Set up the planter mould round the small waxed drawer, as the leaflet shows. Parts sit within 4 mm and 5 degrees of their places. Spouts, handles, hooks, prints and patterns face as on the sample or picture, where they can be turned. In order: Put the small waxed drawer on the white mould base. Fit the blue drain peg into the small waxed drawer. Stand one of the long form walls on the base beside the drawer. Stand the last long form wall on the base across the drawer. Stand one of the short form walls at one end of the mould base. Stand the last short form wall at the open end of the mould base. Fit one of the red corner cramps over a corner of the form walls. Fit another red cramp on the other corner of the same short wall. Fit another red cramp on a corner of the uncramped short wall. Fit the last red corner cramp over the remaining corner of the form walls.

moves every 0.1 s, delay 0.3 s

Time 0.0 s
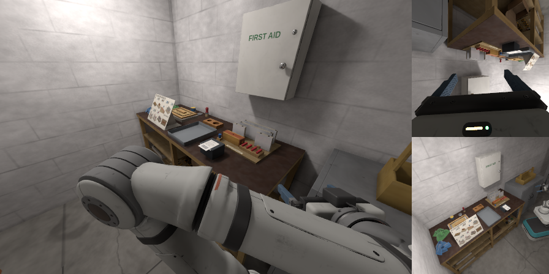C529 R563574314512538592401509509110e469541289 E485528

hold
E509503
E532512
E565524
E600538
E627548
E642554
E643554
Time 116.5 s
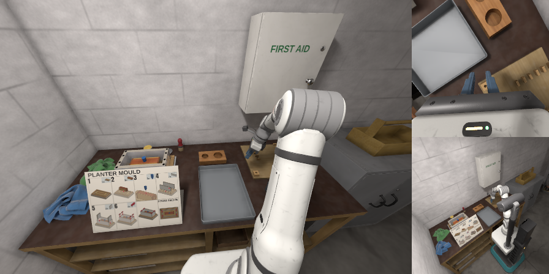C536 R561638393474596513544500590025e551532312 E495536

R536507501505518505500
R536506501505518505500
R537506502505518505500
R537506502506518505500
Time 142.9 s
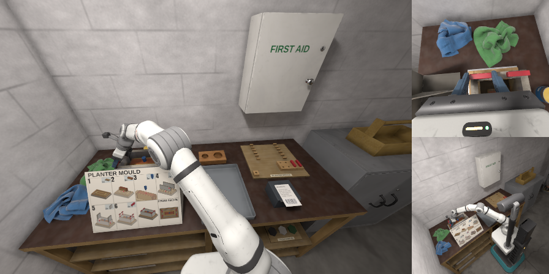C536 R377638381444583496491499600051e473561323 E495536

R500512500500500498500
hold
hold
R500506500500500499500
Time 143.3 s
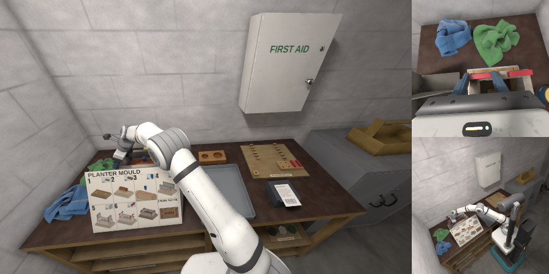C536 R377640381445583496491499600051e473562323 E495536

R501501500500500499513
R501500500
hold
R500500500500500500500
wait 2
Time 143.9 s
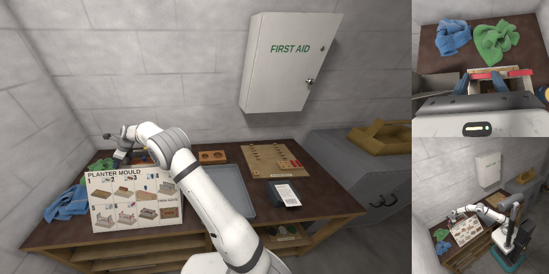C536 R378640381445584496491499600058e473561323 E495536

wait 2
R501494500
R502488500
R509482500500502500500
R518481501500503500460
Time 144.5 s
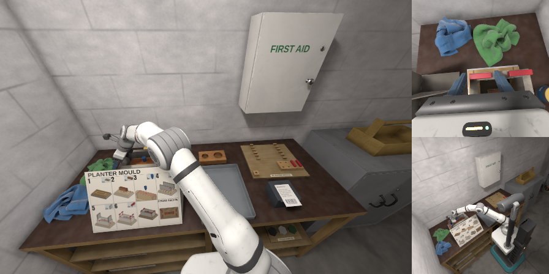C536 R378640381445583496491499600064e473561322 E495536

R533485502500506500500
R545492504500508500500
R554499505500510500500
R558502505500510499500
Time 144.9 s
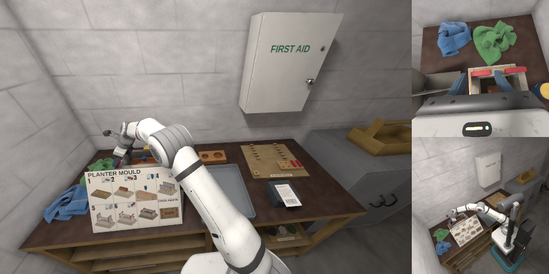C536 R382633381445583497494499600064e479554320 E495536

R560504504500510499500
R561504505500510500500
R561504505500511500500
R561504505499511499500
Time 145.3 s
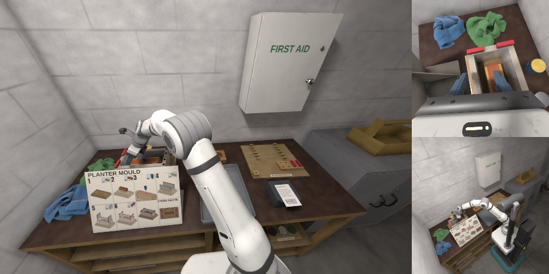C536 R404633383445583505508499600052e492542316 E495536

R560504504500511499500
R560504505500511500500
R560504505500510500500
R561504505499510499500
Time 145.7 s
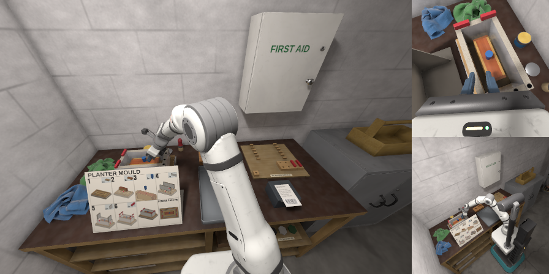C536 R429634385446583513523500597024e504534311 E495536

R561504505500511499500
R560504504500511499500
R560504504500511500500
R561504505500511500500
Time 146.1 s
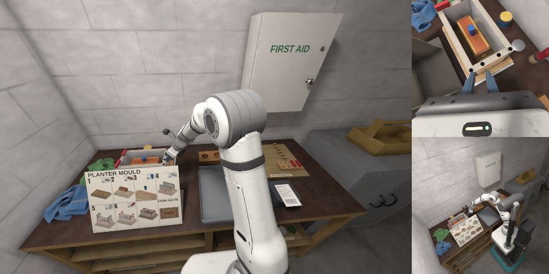C536 R453636387449583521537500593024e515530307 E495536

R561504505500511500500
R561504505500510499500
R561504505500510499500
R561505505500511499500
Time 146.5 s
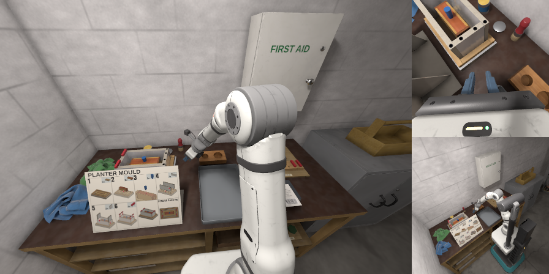C536 R478638388452583529551500586024e524527304 E495536

R561505504500511500500
R561504504500511500500
R561504505500511499500
R561504505500511499500
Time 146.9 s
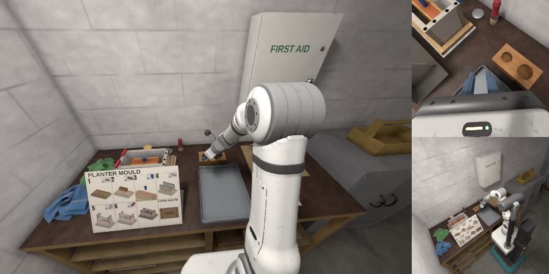C536 R502639390457583535563499578024e532526303 E495536

R561504504500511499500
R562504504500511500500
R561504504500510500500
R561505505500511500500
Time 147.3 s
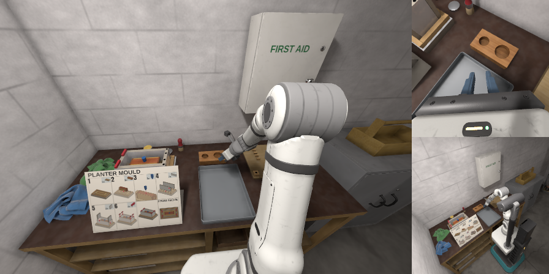C536 R527641392463583541574500567024e540526303 E495536

R562504504500511499500
R562504504500511499500
R561504504500511499500
R561504504500511500500
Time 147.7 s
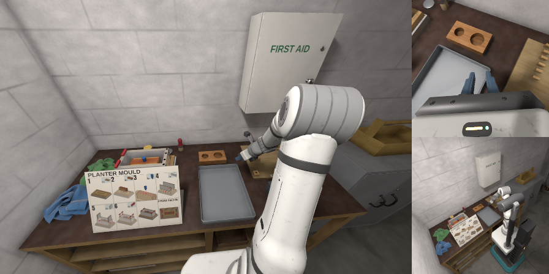C536 R552643393469583547583500556024e549528305 E495536

R561504503500511500500
R562504503500511500500
R561504504500511499500
R561504504500511499500
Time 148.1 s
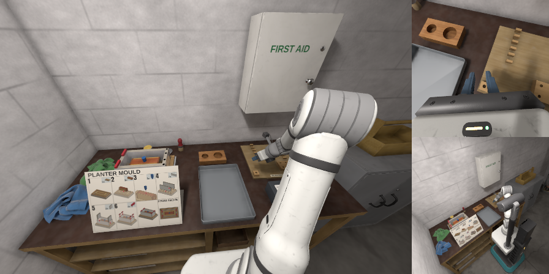C536 R577644395476583551590500543024e558532308 E495536

R561504504500511500500
R562504503500510500500
R562504503500511500500
R560504503500511499500
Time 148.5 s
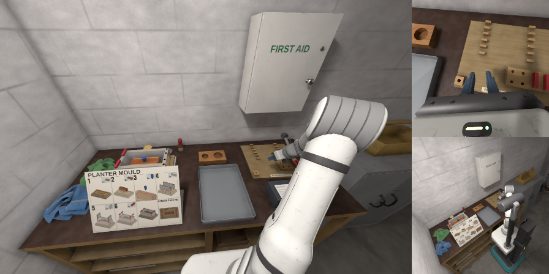C536 R602646396484583553596500528024e569537311 E495536

R556503503500510499500
R550503503500509499500
R538502502500507500500
R524502501500504500500
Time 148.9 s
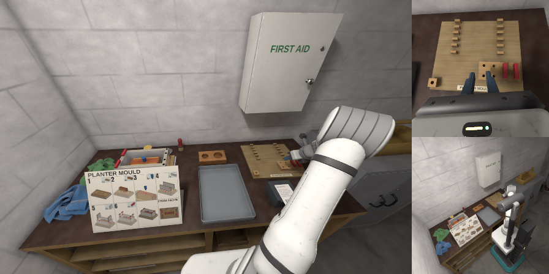C536 R626647398492583555599500514024e580544313 E495536

R511500500
R503500500
hold
hold
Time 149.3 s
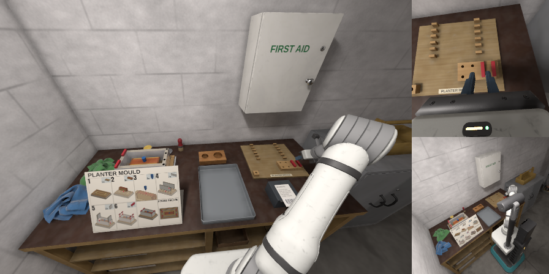C536 R640649398497583555600500506024e585548314 E495536

hold
hold
R500499500500501500500
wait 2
R500500500
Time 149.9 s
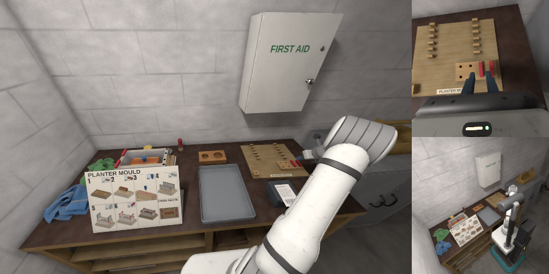C536 R640648398497583555600500505024e585548314 E495536

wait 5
R500506503
R500514507
R499524512500499500500
R499530514
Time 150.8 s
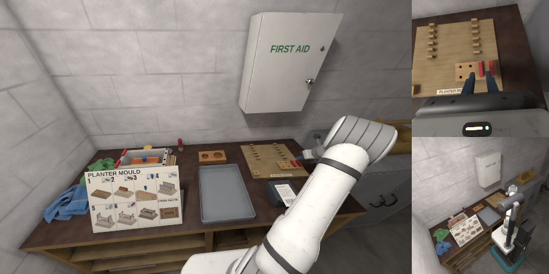C536 R641649399497583555600500505024e585549314 E495536

R499530513
R500526509
R499517506
R499511503
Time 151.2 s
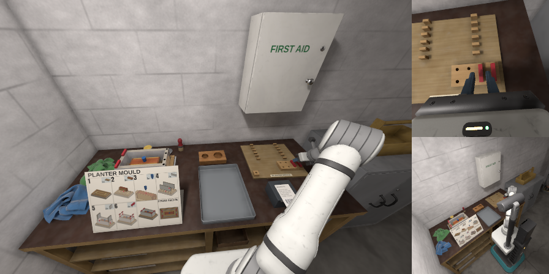C536 R640660404497583555600500506024e589556320 E495536

hold
R500502500
hold
R500500499500500500476
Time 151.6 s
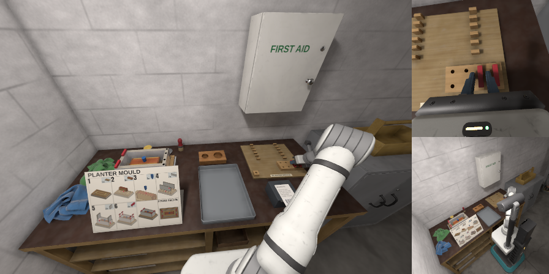C536 R640665406497583555600500506024e590559322 E495536

hold
hold
hold
hold
hold
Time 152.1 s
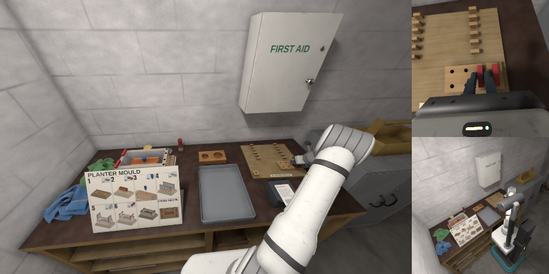C536 R640665405497583555600500506012e590559322 E495536

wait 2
R500494500
R499488500
R494479500
R485474500
R472473501
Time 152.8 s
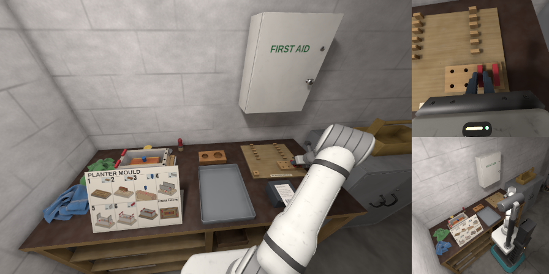C536 R640664405497583555600500506012e589558321 E495536

R460477501
R450482501
R445484501
R443485501500499500500
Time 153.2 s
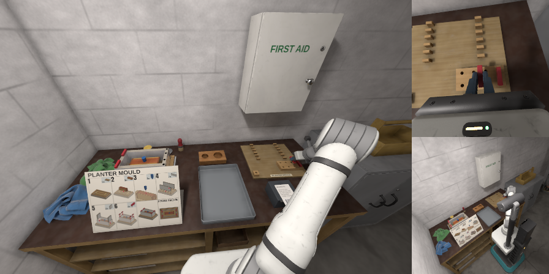C536 R632654406497583555600500506012e581549319 E495536

R442486501
R442486501
R443486501
R443486501
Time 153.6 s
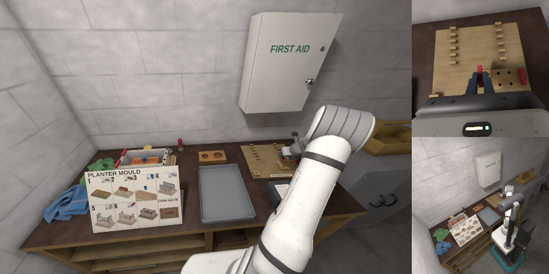C536 R610648406497583556600499506012e568539315 E495536

R443486501
R442485501
R443485501500499501500
R443486501
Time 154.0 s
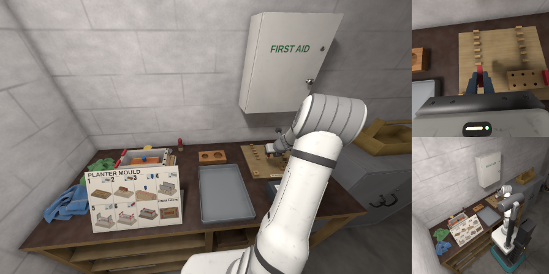C536 R587643407497583556600499506012e555532311 E495536

R443487501
R442486501
R442486501500499500500
R442488501
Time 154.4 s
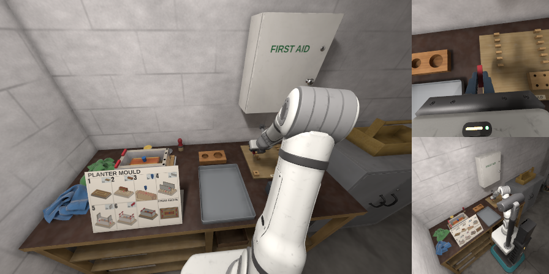C536 R561637407496583555600500507012e544528306 E495536

R442491501
R442494501
R441496501
R441498501
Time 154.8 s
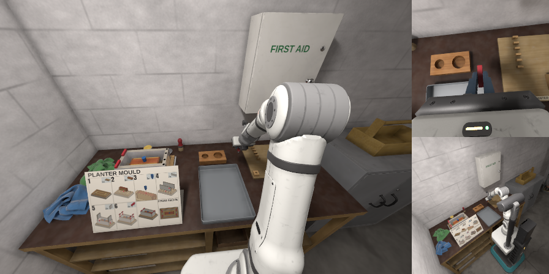C536 R541632407496583555600499508012e535526302 E495536

R441500501
R441500501
R441500501
R441500501
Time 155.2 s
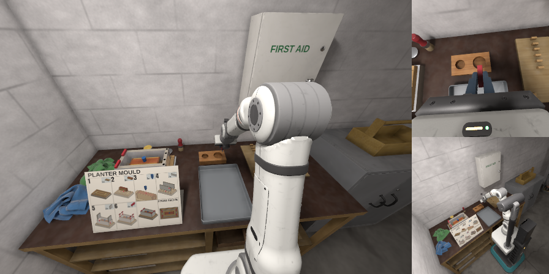C536 R517631408496583556600499508012e527526303 E495536

R441500501500499500500
R441499501
R441500500
R441500500
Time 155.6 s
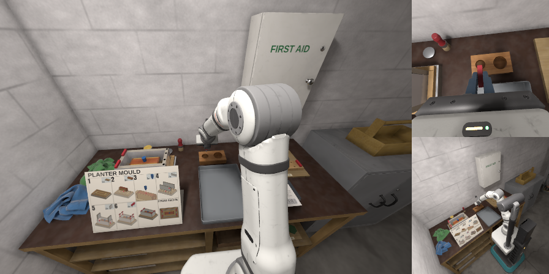C536 R493631409496583556600499508012e518528305 E495536

R441500501
R441499501
R442500501
R446500500501499501500
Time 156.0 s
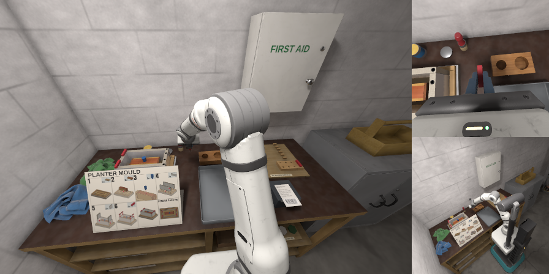C536 R469631409496583555600499509012e508532309 E495536

R452500500
R465499500
R477499500
R489499500
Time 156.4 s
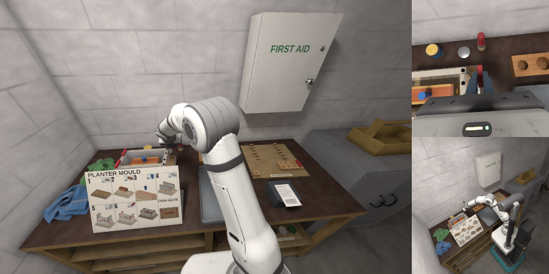C536 R446631409495583556600499509012e497538312 E495536

hold
hold
hold
hold
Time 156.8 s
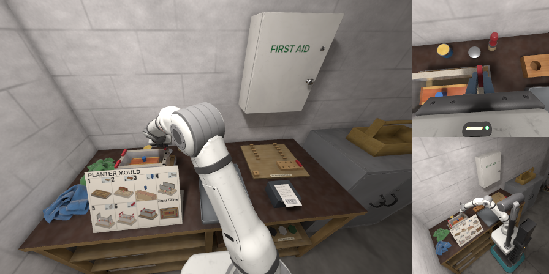C536 R438631409495583556600500510012e493540313 E495536

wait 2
R500502500
R500505500
R500509500
R500510500
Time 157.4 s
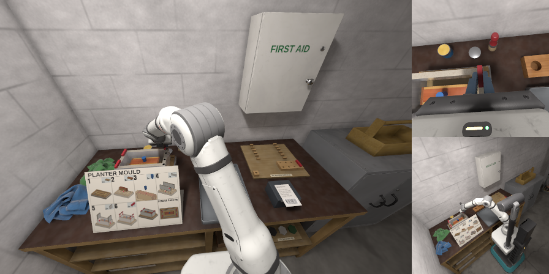C536 R438631410495583556600500510012e493540313 E495536

R500511500
R500510500500501500500
R500509500
R500509500
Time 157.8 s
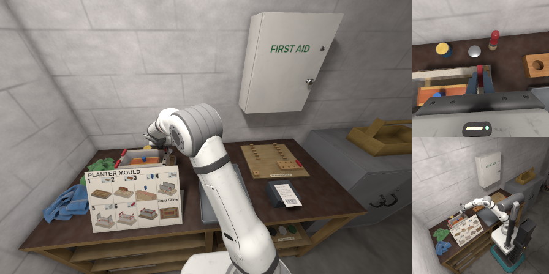C536 R438636410495583556600500509012e492541315 E495536

R500511500
R500512500499500499500
R500511500
R501510500
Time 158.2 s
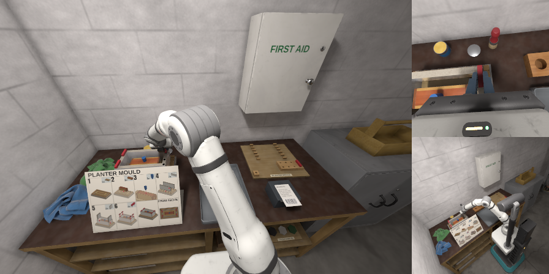C536 R438639410495583556600500509012e491543316 E495536

hold
hold
R501505500
R501501499500500500514
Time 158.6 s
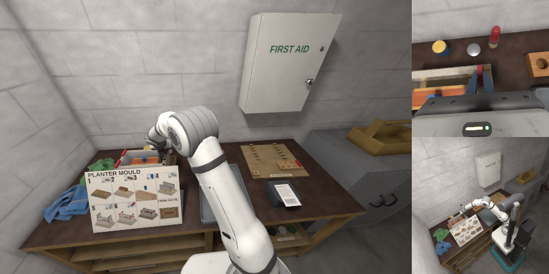C536 R438640410495582556600500509012e491543317 E495536

R501500499
hold
hold
hold
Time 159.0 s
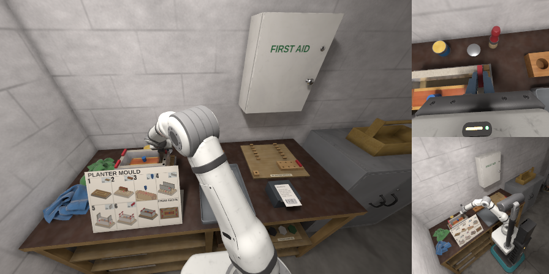C536 R438640410495582557600500509020e491543316 E495536

hold
R500494500
R501489500500500500538
R508483500500502500500
R517482500500504500500
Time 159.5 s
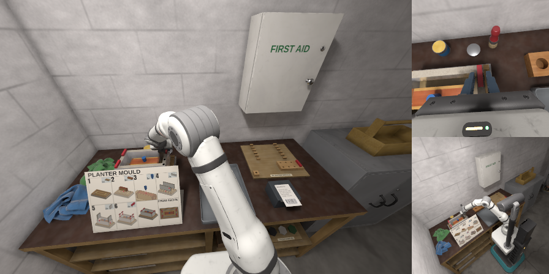C536 R438639410495582556600500509026e491542315 E495536

R531485500500507500500
R543493500500509500500
R553499500500512500500
R558503500500513500500
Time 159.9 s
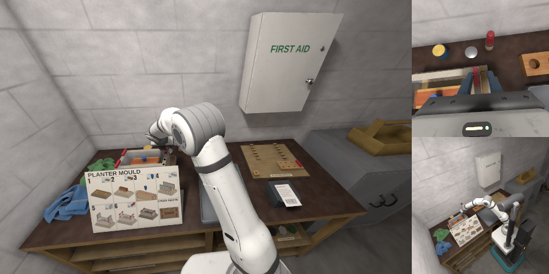C536 R444633410498582557600500504044e496539313 E495536

R560504500499513500500
R560505500499513500500
R559505500500513499500
R559505499500514499500
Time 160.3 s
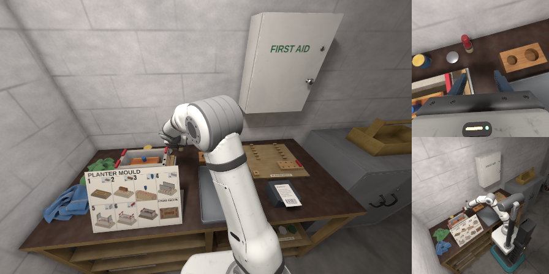C536 R467633410507583556599500487064e504534311 E495536

R559504499500514499500
R559504499500513500500
R559505499500513500500
R559505499500513500500
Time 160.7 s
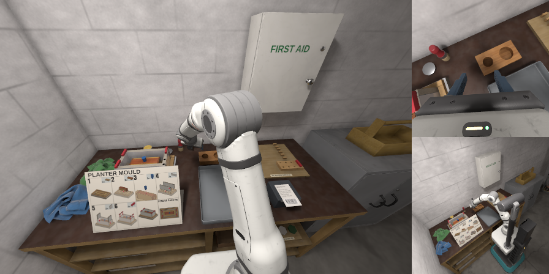C536 R491635409518583553595500469064e512532310 E495536

R560505499500514499500
R559505499500514499500
R559505499500513500500
R559505499500513500500
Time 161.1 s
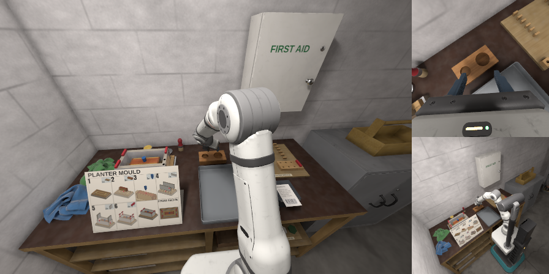C536 R518638409529583549586500450064e519530311 E495536

R559504499500513500500
R558504498500513499500
R558504498500513499500
R559504498500514500500
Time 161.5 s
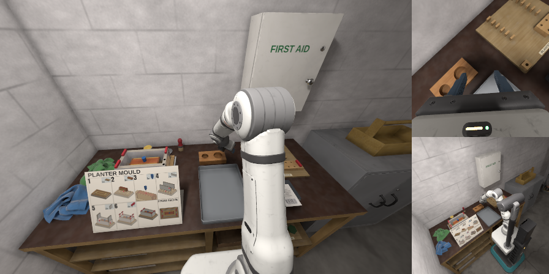C536 R539639409535583543577500437064e527531313 E495536

R559505499500514500500
R559505499500513500500
R558505499500513499500
R558504498500513500500
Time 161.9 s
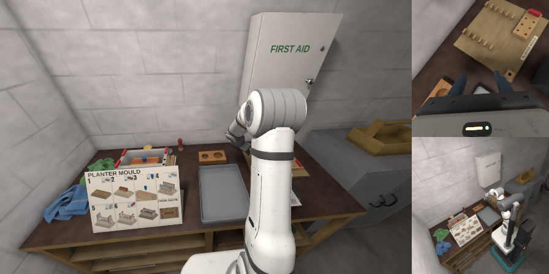C536 R562641408543583536564500423064e535532316 E495536

R558505498500513500500
R558504498500513500500
R558505498500513499500
R558504498500513499500
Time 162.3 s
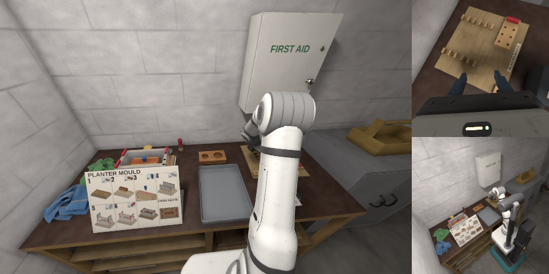C536 R586643407548583527549500413064e544536321 E495536

R558505497500514500500
R557504498500513500500
R557505498500513500500
R557504498500513499500
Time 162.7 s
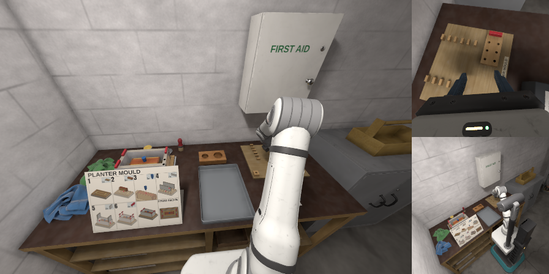C536 R610645406553583518532500405064e554541326 E495536

R553504498500512499500
R547504498500511500500
R534503499500508500500
R522502499500505500500
